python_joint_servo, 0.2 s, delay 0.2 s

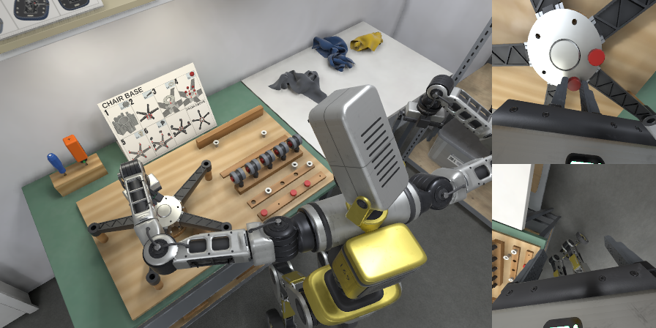R joints 134 89 -109 122 -75 111 -110, 300 -380 257, 0 0 -100, -57 -82 0, 110. L joints 65 81 -65 77 87 -90 -162, 395 558 118, 0 0 -100, -39 92 0, 24. Torso joints 374. Base. Camera -231 401 1124, 55 -18 -81, -31 -95 -1
right.servo_j([2.339, 1.556, -1.900, 2.129, -1.316, 1.934, -1.912])
right.gripper.move(0.110)
left.servo_j([1.132, 1.421, -1.128, 1.349, 1.510, -1.566, -2.827])
left.gripper.move(0.024)
torso.move(0.374)
base.move(0.000, 0.000, 0.000)

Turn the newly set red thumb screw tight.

left.servo_j([1.132, 1.422, -1.128, 1.350, 1.510, -1.566, -2.833])
left.gripper.move(0.039)
